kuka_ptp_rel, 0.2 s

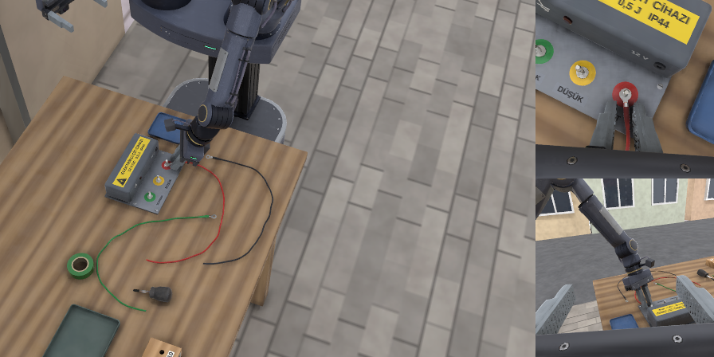R joints 28 21 -2 113 64 84 38, 414 -177 299, 23 97 -7, 97 -23 1, 110. L joints -6 54 -17 91 42 32 75, 557 131 22, 19 -43 -88, -90 -43 1, 17. Torso joints 530. Camera 1550 689 1571, -55 -16 -82, -38 92 7

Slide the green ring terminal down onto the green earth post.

L: PTP_REL {A1 -0.90, A2 -2.27, A3 -1.21, A4 0.70, A5 -0.96, A6 1.70, A7 1.12}
